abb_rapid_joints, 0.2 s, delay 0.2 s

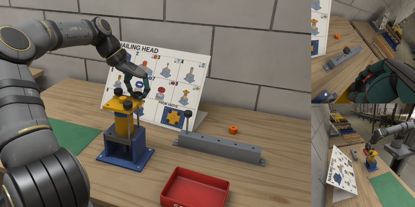R joints -62 52 -67 78 10 75 86, 526 79 219, 0 0 -100, 15 -99 0, 17, tips 17 24 104, 22 55 106, 3 52 105. Torso joints 567. Base. Camera -174 -268 605, 82 33 -47, 38 -92 0
MoveAbsJ [-62.3,52.4,-67.1,77.7,10.2,74.8,85.8], vmax, fine, tool0;
g_MoveTo 17.4;
Set_thumb [17.1,23.7,103.9];
Set_index [22.3,55.4,105.7];
Set_middle [3.4,52.2,104.8];
Set_torso [567.3];
Set_base [0.0,0.0,0.0];

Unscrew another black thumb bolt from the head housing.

MoveAbsJ [-64.1,50.6,-67.3,80.9,9.0,70.6,82.8], vmax, fine, tool0;
g_MoveTo 2.8;
Set_thumb [11.5,54.9,89.8];
Set_index [17.8,36.8,98.6];
Set_middle [4.6,38.7,98.2];
